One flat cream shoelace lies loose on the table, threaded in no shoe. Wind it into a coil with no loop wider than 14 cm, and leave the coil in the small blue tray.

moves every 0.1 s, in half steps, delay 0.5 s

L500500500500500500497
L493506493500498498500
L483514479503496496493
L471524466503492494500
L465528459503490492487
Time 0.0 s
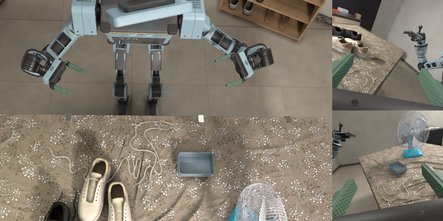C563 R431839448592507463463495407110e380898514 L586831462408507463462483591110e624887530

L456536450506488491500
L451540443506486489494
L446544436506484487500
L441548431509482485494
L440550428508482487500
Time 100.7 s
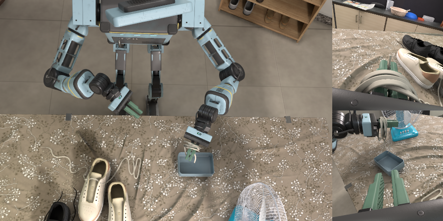C563 R499855418579537452448500415014e399878474 L551859371460523411409500541004e610869483

L500510500
L500520500502500498500
L500528500
L500530500
L500538500502500500500
L502544500502500498500
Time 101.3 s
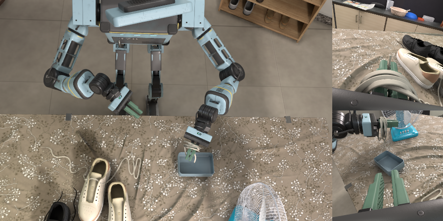C563 R499855418579537452448500415014e399878474 L551859371460523411409500541004e610869484

L502548500502500498500
L502552502502500498500
L504550501502500498500
L510550502504500499500
L516546501504500499500e509498508
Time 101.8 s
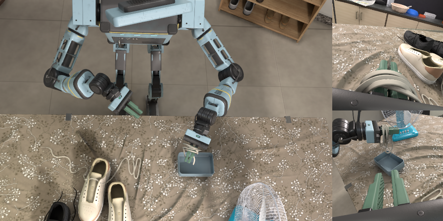C563 R499855418579537452448500415014e399878474 L551868371460525412409500541004e609872485

L524544500504500499500e513492506
L533538500505500497500e515492507
Re494494499 L535536500507500497500
L534532502509500495500
R500500500 L532532504511500496500
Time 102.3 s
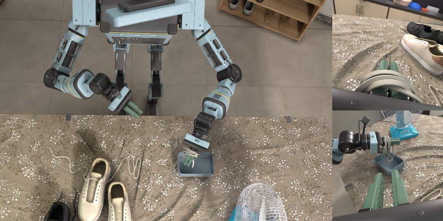C563 R499855418579537452448500415014e399878474 L553882371461529413409500541004e609876487

L526530505513500494500
L521526506516500493500
L513520506516500493500
L509514506513500494500
L506510503
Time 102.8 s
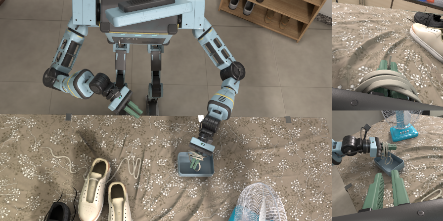C563 R499855418579537452448500415014e399877474 L561891371462536415409500541004e613873489

hold
L500500500
hold
hold
hold
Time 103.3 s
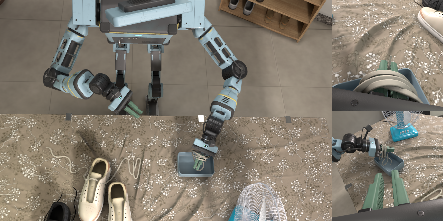C563 R499855418579537452448500415014e399877474 L565896372464547420409500541004e614870488

L504508501507500497500
L506516501511502494500
L508524501516502493500
L509530506520500491500
L507532507524498490500
L503530509526496488500
L500530510529496487500
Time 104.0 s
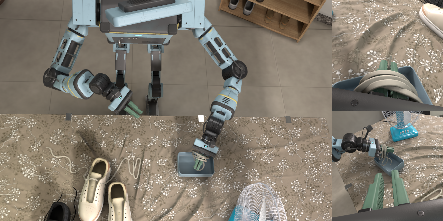C563 R499855418579537452448500415014e399877474 L566898372465551422409500541004e613869487

L498528512531494487500
L498526514531492487500
L496524513531494487500
L498522512531494487500
L500520512533492488500
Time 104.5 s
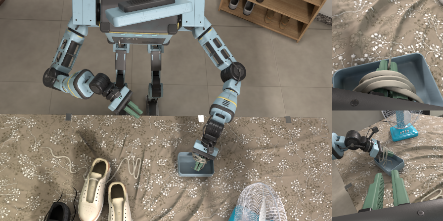C563 R499855418579537452448500415014e399877474 L567905374471568433408500540004e611867484

L500518510532492489500
L501516508532492489500
L503516509530492489500
L503512509526492490500
L503510509524494492500
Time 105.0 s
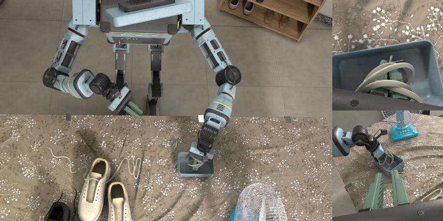C563 R499855418579537452448500415014e399877474 L566913378484589457406500533004e601863474

L503508505519496493500
L504508503515496495500
L502506502513496496500
hold
L500502502502500498500
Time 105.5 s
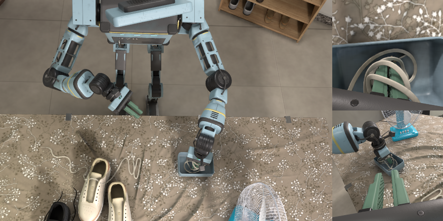C563 R499855418579537452448500415014e399877474 L567917380494598481404499527004e587858466

hold
hold
L500502500500500500518
hold
hold
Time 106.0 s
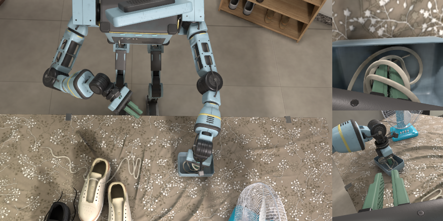C563 R499855418579537452448500415014e399877474 L567918380497599490403500525004e579856462

hold
L500500500500500500490
L500500500500500500490
L500500500500500500493
hold
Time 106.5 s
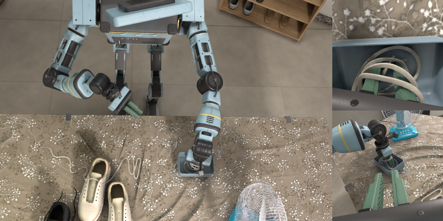C563 R499855418579537452448500415014e399877474 L567918381497599490403500525022e579856462

hold
hold
L500502500500498500500
L502502500500494500500
L504502501500488500500
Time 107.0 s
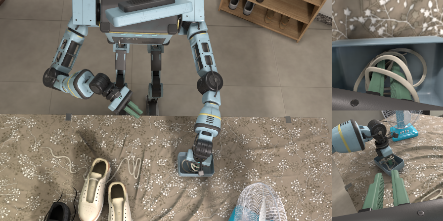C563 R499855418579537452448500415014e399877474 L567918381497599490403500525006e579856462

L506502503502480500500
L507502505502476498500
L507502505502472498500
L507502505502470498500
L507500505502472500500
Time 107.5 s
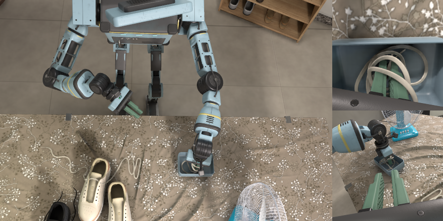C563 R499855418579537452448500415014e399877474 L568918381498599490402500520006e579856462

L507500505502476500500
L506502503502480500500
L502500502502486500500
hold
L502500500500498500500
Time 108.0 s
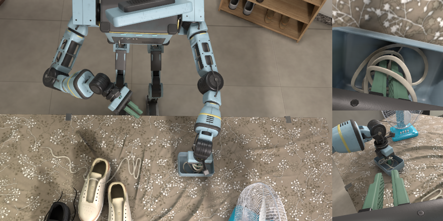C563 R499855418579537452448500415014e399877474 L569918382501600492400500495006e580856463

hold
hold
hold
L496498501502500500500
L493494503504500501500
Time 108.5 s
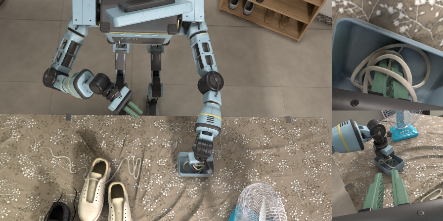C563 R499855418579537452448500415014e399877474 L570918383501600493401500485006e580856463

L493490503
L498488502
L500488502
L500488500
L500490500
L500492500
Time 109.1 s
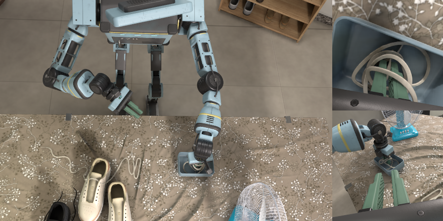C563 R499855418579537452448500415014e399877474 L569917383501600495401500484006e579856462

hold
L500498500
hold
hold
hold
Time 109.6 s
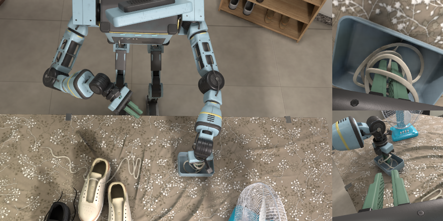C563 R499855418579537452448500415014e399877474 L569914383501600495401500484006e580855462

hold
hold
hold
L500500500500500500512
hold
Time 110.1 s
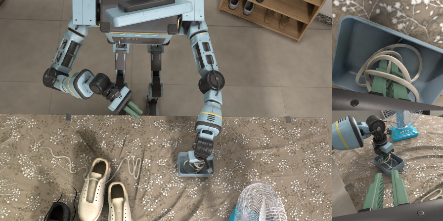C563 R499855418579537452448500415014e399877474 L569914383501600495401500484006e580854462

hold
hold
hold
hold
hold
L504500501500500500509
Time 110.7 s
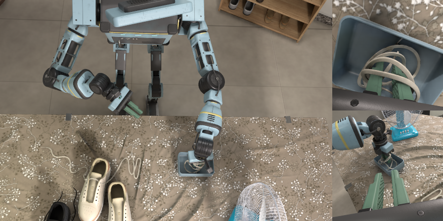C563 R499855418579537452448500415014e399877474 L569914383501600495401500484018e580854462

L508500501500500500518
L512500502
L510500502
hold
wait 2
L504496501
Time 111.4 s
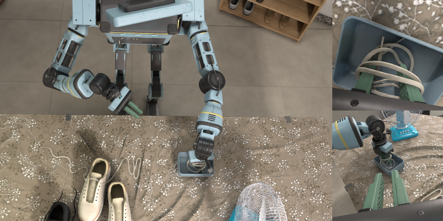C563 R499855418579537452448500415014e399877474 L571914383501600495401500484036e581855463

L508492501
L508490501
L506492501
hold
L500498500502500500490
L498500500
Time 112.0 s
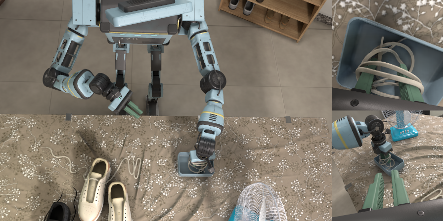C563 R499855418579537452448500415014e399877474 L572913384501600495401500484036e583854463

L494500499500500500490
L494500499498500500490
L496500499500500500490
L496500499500500500492
L494500499500500500494
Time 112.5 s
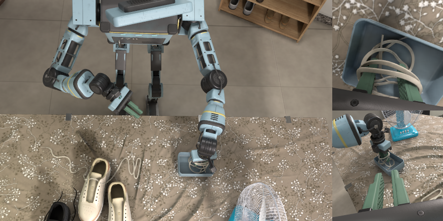C563 R499855418579537452448500415014e399877474 L573912384501600495401500484026e582854463

L496500499500500500495
hold
hold
hold
L500484502498500498500
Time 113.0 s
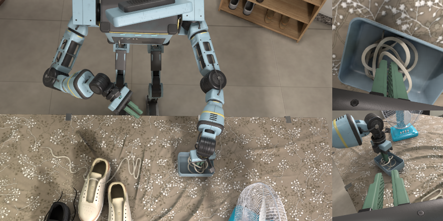C563 R499855418579537452448500415014e399877474 L571912383501600495401500484004e582854463

L500466502496500497500
L502450502494500499500
L499446504492500501516
L499446506482502499500
L496446509472504495532
L495446519466506496500
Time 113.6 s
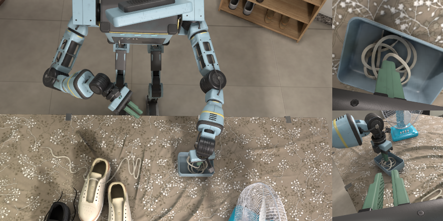C563 R499855418579537452448500415014e399877474 L571910384502600494401501484000e584853463

L493446529464506496522
L492452533464504496500
L490460535462504497521
L491466541462504497500
L490466547464504498519
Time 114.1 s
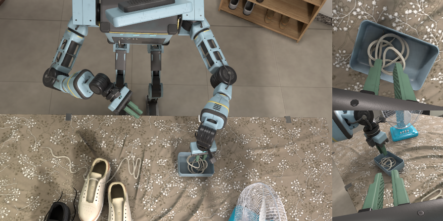C563 R499855418579537452448500414014e399877474 L570895385504597477401501486032e600851470

L490466547466504498500
L490470545468504498512
L491474539472504497500
L492478533476504498507
L493482525482502499500
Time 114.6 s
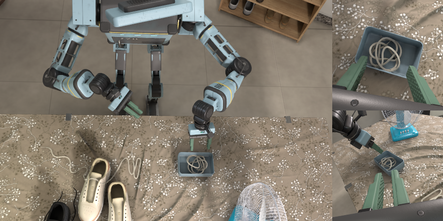C563 R499855418579537452448500414014e399877474 L569885394506585448401500489067e614852481

L497486520486502500500
L498494510492502499500
hold
L500500500500500500500
hold
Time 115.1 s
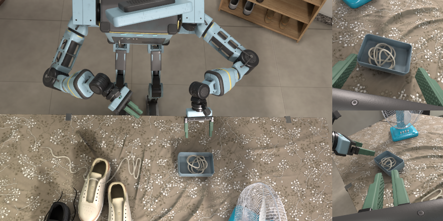C563 R499855418579537452448500414014e399877474 L566877405506567426400500492100e624853492

hold
hold
hold
hold
hold
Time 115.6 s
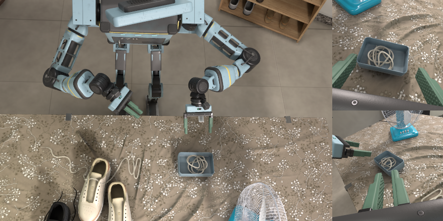C563 R499855418579537452448500415014e399877474 L566875408505562421400500493100e626853495

hold
hold
hold
hold
hold
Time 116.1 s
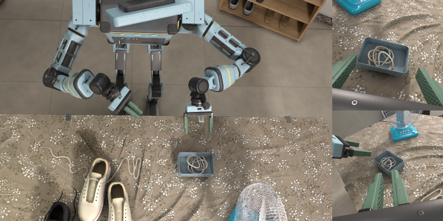C563 R499855418579537452448500415014e399877474 L566875408505562422400500493100e626853495

done
